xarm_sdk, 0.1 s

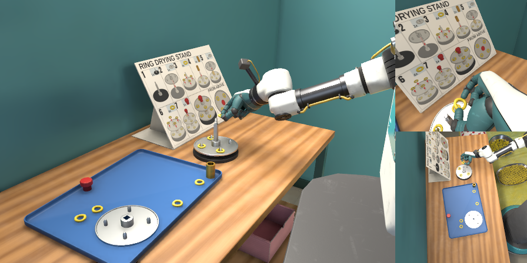R 466 -593 109, 64 28 -71, 34 -94 -7, 10, tips 18 29 107, 18 64 108, 7 44 68, -10 41 60, -22 41 54. Base. Camera 137 380 502, 36 -85 -39, -92 -39 0
arm.set_servo_cartesian([465.7, -593.4, 108.8, -174.6, -44.3, 16.2])
arm.set_gripper_position(88)
arm.move_thumb(17.6, 28.8, 106.6)
arm.move_index(17.6, 63.9, 108.0)
arm.move_middle(6.5, 43.6, 68.2)
arm.move_ring(-10.1, 40.8, 59.9)
arm.move_little(-21.8, 40.8, 54.3)
base.move(0.0, 0.0, 0.0)

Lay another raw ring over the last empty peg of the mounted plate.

arm.set_servo_cartesian([449.5, -591.2, 89.0, -178.5, -36.8, 24.3])
arm.set_gripper_position(61)
arm.move_thumb(17.4, 30.2, 105.6)
arm.move_index(18.0, 60.8, 106.5)
arm.move_middle(6.6, 43.6, 68.3)
arm.move_ring(-10.2, 41.1, 59.8)
arm.move_little(-21.5, 40.8, 54.3)
base.move(0.1, -0.1, 0.0)
